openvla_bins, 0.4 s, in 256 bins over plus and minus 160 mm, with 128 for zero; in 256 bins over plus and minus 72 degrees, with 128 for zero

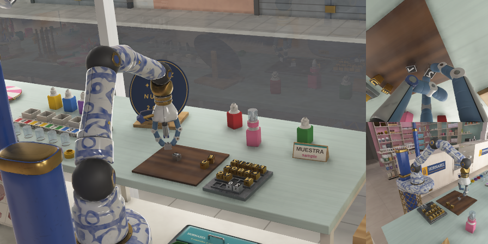R -53 71 2087, 8 92 40, 1 -40 92, 28, tips 0 28 103, 17 7 146, -17 8 147. Base. Camera 938, -9 -92 -39

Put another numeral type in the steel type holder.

153 129 86 132 169 146 23 128 128 128 128 128 128 128 128 128 128 128 128
